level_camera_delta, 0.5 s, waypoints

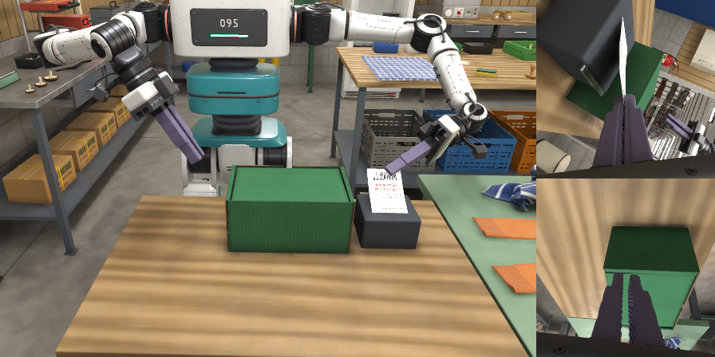R -144 360 782, 53 84 -9, 17 0 99, 8. L 285 437 873, -83 33 -46, -1 -82 -57, 0. Base. Camera 1387, 0 47 88, 100 -1 0

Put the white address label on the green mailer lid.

R500500500500500500501 L450430487488502502499 B500500500
